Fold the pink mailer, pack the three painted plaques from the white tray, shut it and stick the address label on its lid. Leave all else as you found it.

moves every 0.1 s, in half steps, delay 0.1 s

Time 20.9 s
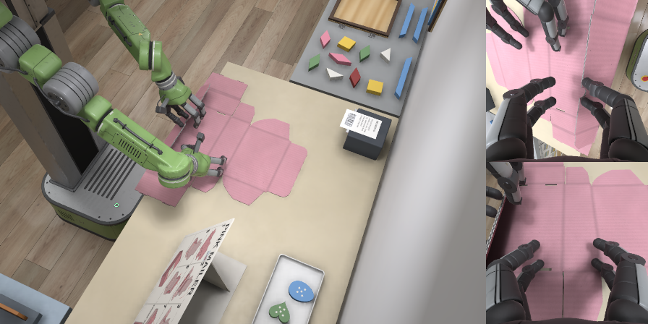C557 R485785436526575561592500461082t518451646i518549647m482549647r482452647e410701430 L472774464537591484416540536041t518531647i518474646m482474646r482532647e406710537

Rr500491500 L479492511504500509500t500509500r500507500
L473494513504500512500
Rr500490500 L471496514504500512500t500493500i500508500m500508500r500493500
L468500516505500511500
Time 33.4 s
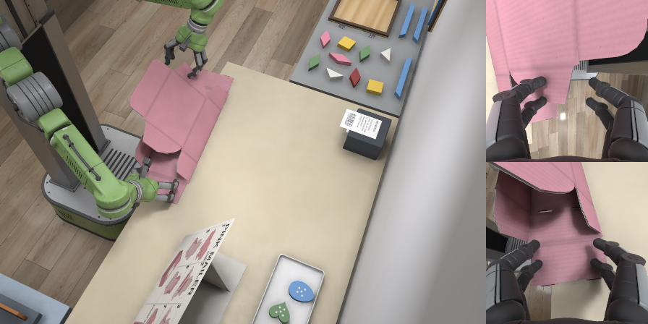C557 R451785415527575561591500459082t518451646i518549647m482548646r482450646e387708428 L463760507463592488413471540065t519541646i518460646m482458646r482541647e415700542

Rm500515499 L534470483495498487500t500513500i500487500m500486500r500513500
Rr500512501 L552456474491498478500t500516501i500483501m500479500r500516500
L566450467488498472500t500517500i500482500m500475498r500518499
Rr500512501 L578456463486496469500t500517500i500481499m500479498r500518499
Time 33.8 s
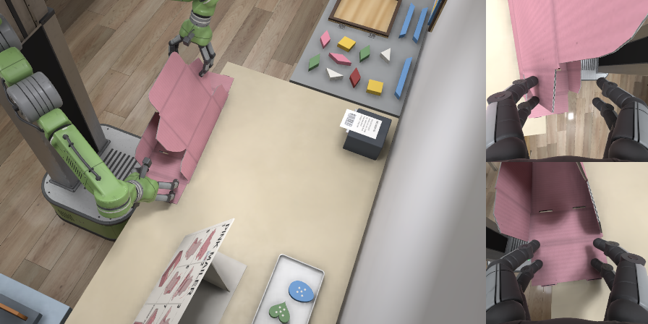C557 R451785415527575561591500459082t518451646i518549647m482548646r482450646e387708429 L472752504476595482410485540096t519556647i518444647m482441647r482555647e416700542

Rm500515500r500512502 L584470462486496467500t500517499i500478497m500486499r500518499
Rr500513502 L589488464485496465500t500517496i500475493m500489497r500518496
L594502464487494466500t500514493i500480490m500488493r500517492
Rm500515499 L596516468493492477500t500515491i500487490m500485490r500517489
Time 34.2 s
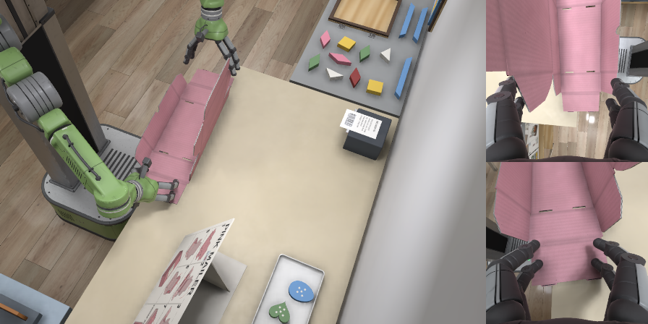C557 R451785415527575561591500459082t518451646i518549647m482549647r482450647e387708429 L490747496500596472408511537126t519578644i518415642m482421644r482578644e420703540

L595526470498492492500t500518487i500488490m500481488r500519488
Re500506500 L590540475501494502500t500517487i500487490m500483489r500518489e575500476
Rr500512501 L585552482500494504500
L568546497502494504500r500505496
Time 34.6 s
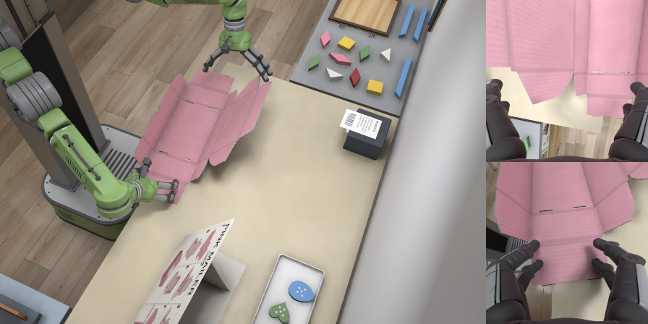C557 R451785415527575561591500459082t518451646i518549647m482550647r482450647e387708429 L510753490505595471407515533126t519599630i518400631m482401631r482600631e434704535

L547530514
Rm500514499r500513500 L533516544500498500500
Rr500514500 L529508571
L528504578
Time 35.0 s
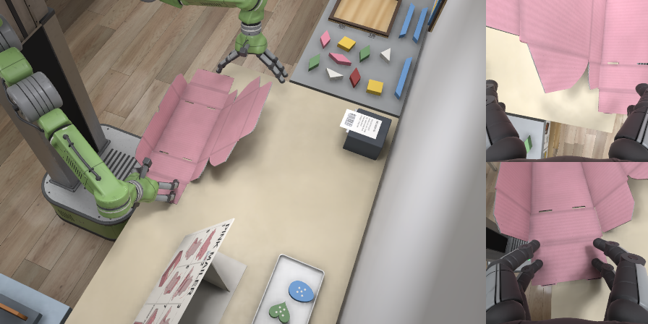C557 R451785415527575561591500459081t518451646i518549647m482550647r482450647e387708429 L520758497504596471406513531126t519601627i518398628m482398629r482602629e443703535

L525504572
Rm500513499 L495516565496500502500
Rm500512499 L453532557488502504500
L425546538483504506500
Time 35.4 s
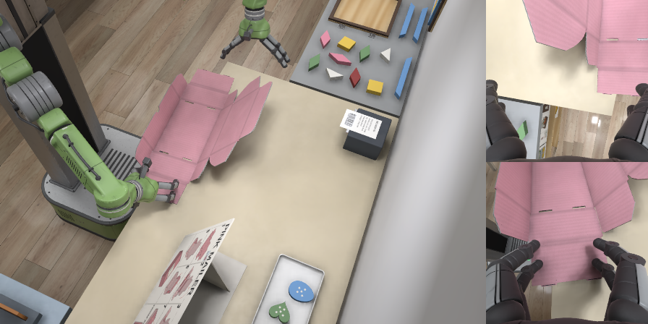C557 R451785415527575561591500459081t518451646i518549647m482550646r482450646e386708429 L520761513503595468406514530126t519601627i518398628m482398629r482602629e444703542

L418554515478504509500
Rr500514501 L416562502473504509500
Rr500514501 L416564498473504509500
Rm500511500 L418564497478504509500
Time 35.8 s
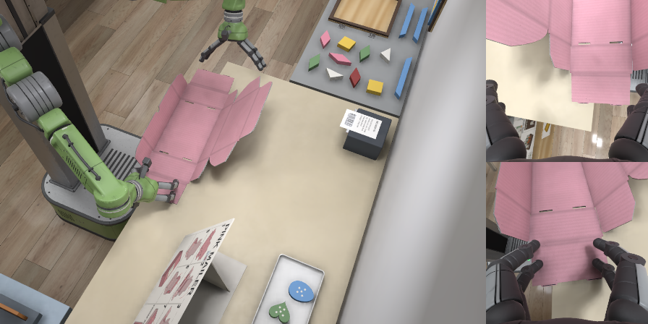C557 R451785415527575561591500459081t518451646i518549647m482550646r482451646e387708429 L501772517498587451406515531126t519601627i518398628m482398629r482602629e428711548

L420562498482502509500
L446540496489502505500
L480516496
Rm500510500
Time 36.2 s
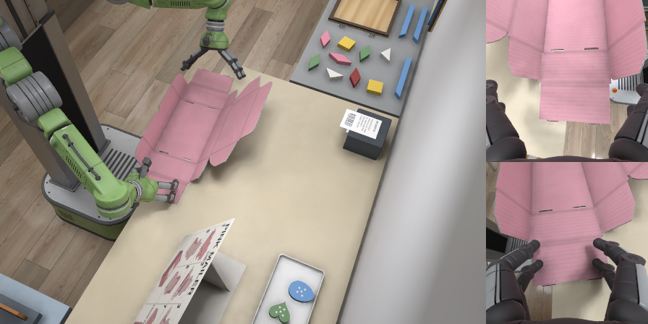C557 R451785415527575561591500459081t518451646i518549647m482551646r482451646e386708429 L487782517494581442406514531126t519601627i518398628m482398629r482602629e416716549

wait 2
Rm500510500
hold
Rm500509500r500515501 L504504496
hold
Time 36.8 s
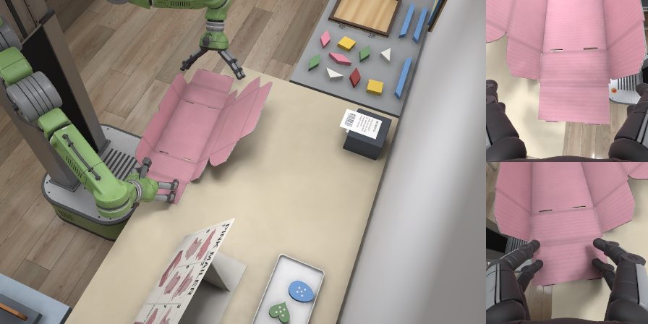C557 R451785415527575561591500459081t518451646i518549647m482550646r482451646e386708429 L487782517493581442406514531126t519601627i518398628m482398629r482602629e416716549

Rr500515502
hold
Rm500508501
L507510496
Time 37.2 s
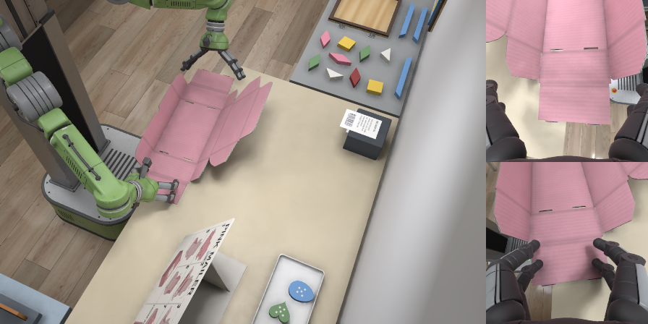C557 R451785415527575561591500459081t518451646i518549647m482550646r482450647e387708428 L487782517493581442406514531126t519601627i518398628m482398629r482602629e416716549

L511528495
L516538492
Rm500508500 L520528490
Rr500515500 L522512491
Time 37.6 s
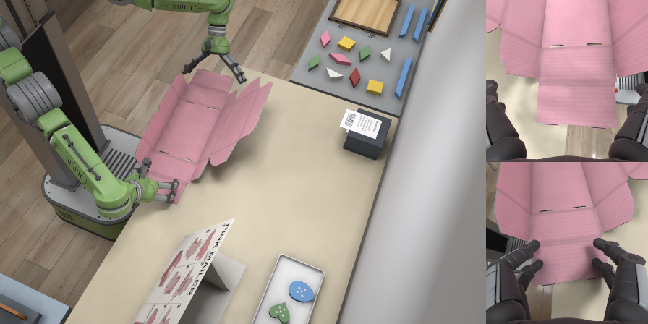C557 R451785415527575561591500459081t518451646i518549647m482550647r482451647e387708428 L489787516493581442406514531126t519601627i518398628m482398629r482602629e419717549

Rr500516500 L519504493500502500500
L518502491500504500500
L525502487502506499500
Rm500507500 L532502484502508499500
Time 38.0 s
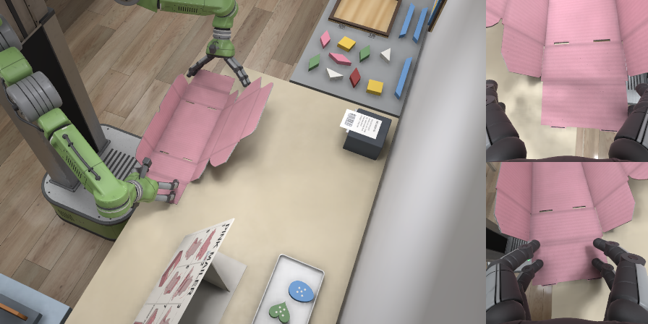C557 R451785415528575561591500458081t518451646i518549647m482550647r482451647e386708429 L492788515492581442406514533126t519601627i518398628m482398629r482603628e424717549

L534502483500508500500
Rm500504500r500514500 L532502484500508500500
Rm500503500 L525500487
R497524504500496500500m500501500 L516500492499504498500
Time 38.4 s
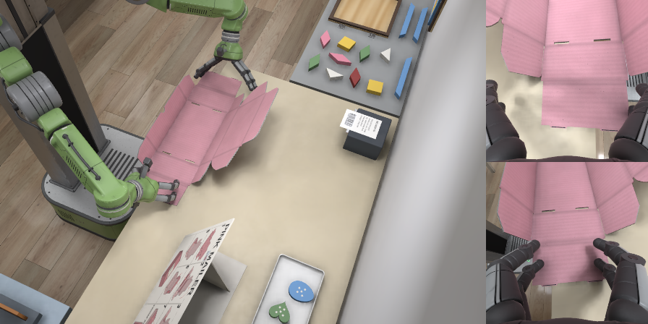C557 R451785415528574560590500457081t518451646i518549647m482554646r482452647e386708429 L499788511488581443409514538126t519601627i518398628m482398629r482603628e434715548

Rm500499501r500513500 Lr500499501
Rm500498501
Rm500497501r500512500 L503502496502500499500
Rm500496501r500511500
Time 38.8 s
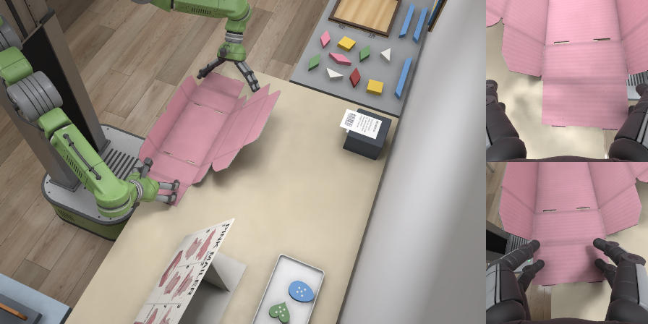C557 R451785415528575560590501457081t518451646i518549647m482555646r482453647e386708429 L500788511488581442409514539126t519601627i518398628m482398629r482603628e435715548

Rm500495501
Rm500494502 Lr500498502
Rm500493502r500511501 L498494496r500497502
Rm500493502 L495478498
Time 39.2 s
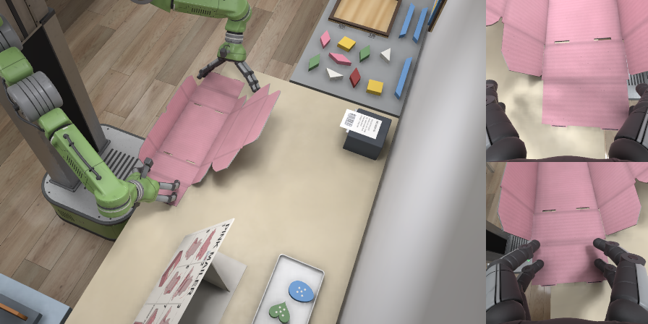C557 R452785415528575560590500457081t518451646i518549647m482554646r482452646e386708429 L500788511488581443409514539126t519601627i518398628m482398629r482604628e434715548

Rm500492502 L497476499496500504500r500497502
Rm500492502 L511492499488500517500r500501500
Rm500491502 L522508500484502526500r500502499
Rm500490502r500511501 L527514500482502527500
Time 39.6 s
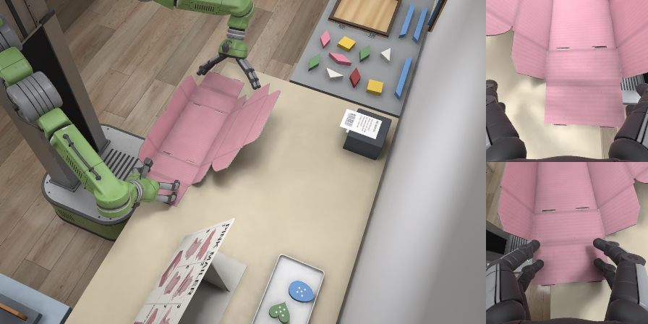C557 R452785415528575560590500457081t518451646i518549647m482553646r482452647e387708429 L501785511482576438408509538126t519601627i518398628m482398629r482602629e437713549

Rm500489501 L522512500483500524500r500500499
Rm500489501
Rm500489501
hold
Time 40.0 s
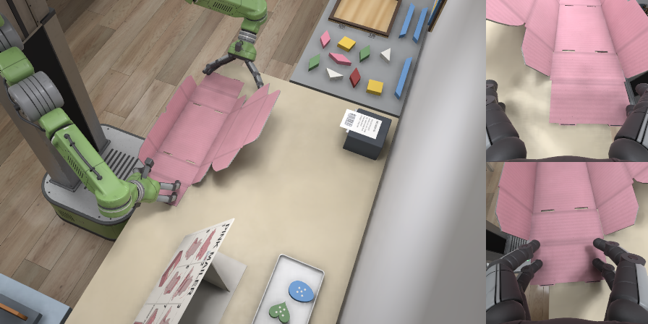C557 R452785415528575560590500457081t518451646i518549647m482551647r482450647e386708429 L504787512471567431408500539126t519601627i518398628m482398629r482600630e455706551

Rm500489501r500513500 L501498497
Rr500513500 L501500497500500500500
Rm500488501
hold
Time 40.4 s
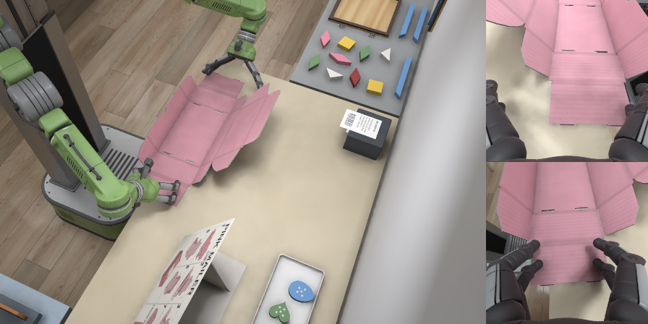C557 R452785415529575560590500457081t518451646i518549647m482551647r482450646e387708429 L504786511471567431408500539126t519601627i518398628m482398629r482600630e455706551

Rm500487500
Rr500514500
Rm500486500 L498498496
Rm500486501 L496498497
hold
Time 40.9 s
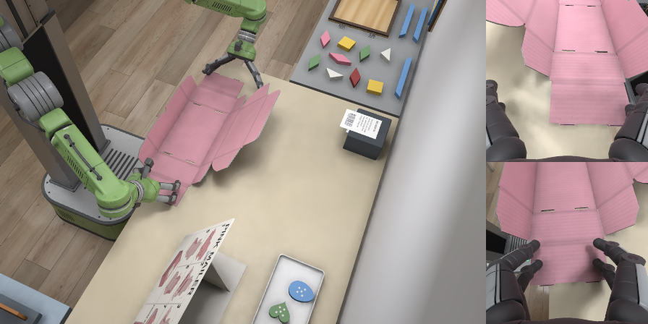C557 R452785415528575560590500457081t518451646i518549647m482551646r482450646e387708429 L504786512471567431408500539126t519601627i518398628m482398629r482600630e455706551

Rm500485501r500515501
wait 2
R494522505m500484501 B499500500
R500524504r500516501 B496500500
R505524502m500484501 B493500500
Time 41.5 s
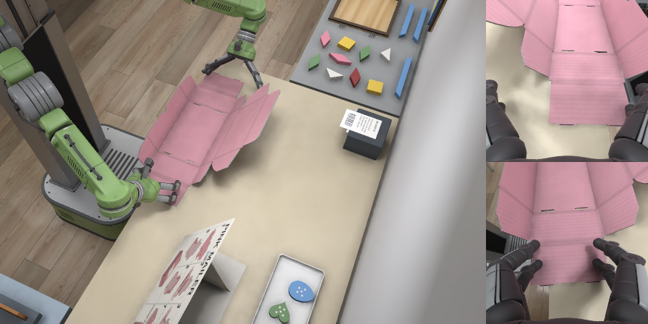C557 R452785415528575560590500457081t518451646i518549647m482550646r482449646e387708428 L503786512471567431408500539126t519601627i518398628m482398629r482600630e454706551

R507524501 B490500500
R509524500r500518500 B488500500
R511524499r500519500 B488500500
R511524499 B489500500
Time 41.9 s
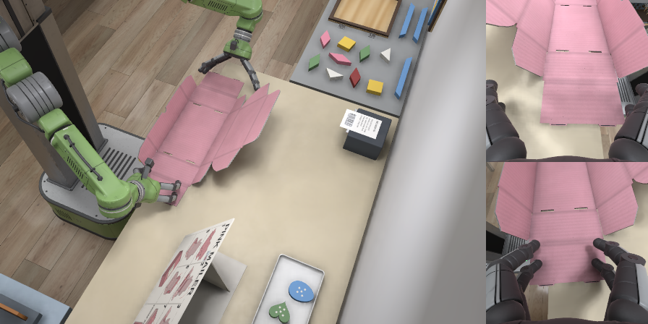C557 R452785415528575560591500458081t518451646i518549647m482550647r482449647e386707427 L500786513471567431408500539126t519601627i518398628m482398629r482600630e451706553

R507524501 B491500500
R501524502r500518500 B494500500
hold
R494524505
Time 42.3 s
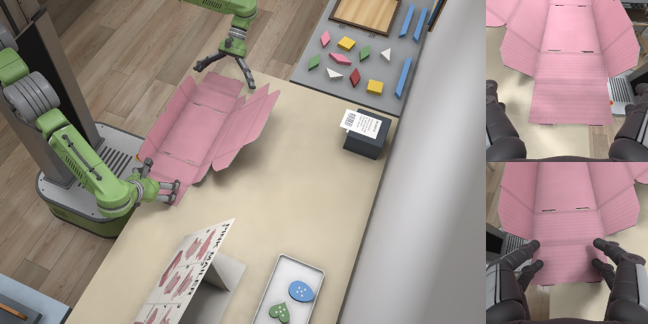C557 R452785415528575560591500458081t518451646i518549647m482550647r482452646e386706426 L496786515472567431408500539126t519601627i518398628m482398629r482600630e447706554

hold
Rr500516501
hold
hold
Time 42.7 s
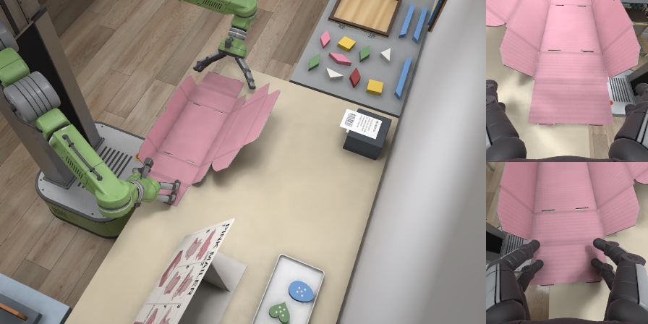C557 R452785415528575560591500458082t518451646i518549647m482548647r482451646e386706426 L496786515471567431408500539126t519601627i518398628m482398629r482600630e447706554

R494514501 L504506478514514493500
R491524504 L509512460527528487500
R492528506 L501508453520520490500
Rm500490500r500513500 L486502460507506496500
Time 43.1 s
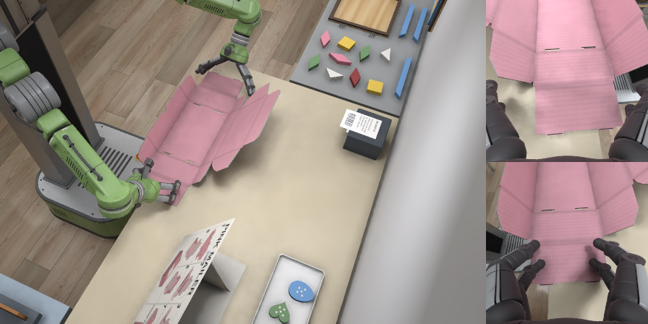C557 R452785414528575560591500458082t518451646i518549647m482545647r482454647e386706426 L497788510468576443413501550126t519601627i518398628m482398629r482600630e449705550

Rm500491500r500513500 L465502484
Rm500492500r500512500 L453500501
Rm500493500 L456502493497490504500
Rr500510501 L468504471495482507500i500503502
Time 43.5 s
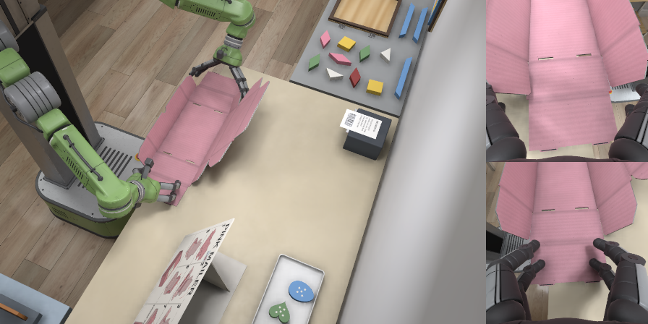C557 R452785415528575560591500458082t518451646i518549647m482546647r482455646e386706426 L489788507470576442412501547126t519601627i518396627m482398629r482600630e438710548

Rm500493501 L492494457488484508500
Rm500494501r500508501 L507486456486488507500i500501501
L512486462487494506500t499499500
Rm500495501r500507501 L507488470491498504500
